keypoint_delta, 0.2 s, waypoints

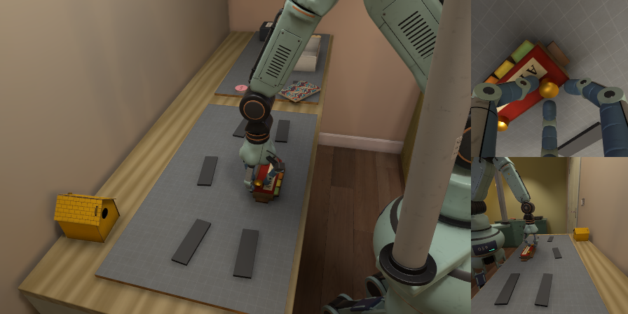R 29 636 677, -1 100 0, -100 -1 -6, 33, tips 0 -23 146, 18 19 147, -21 12 146. Base. Camera 690, -3 63 78, 100 5 0

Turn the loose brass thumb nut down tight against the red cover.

R501500499477500536526501463t500500500i504490499m501500500 B500500500
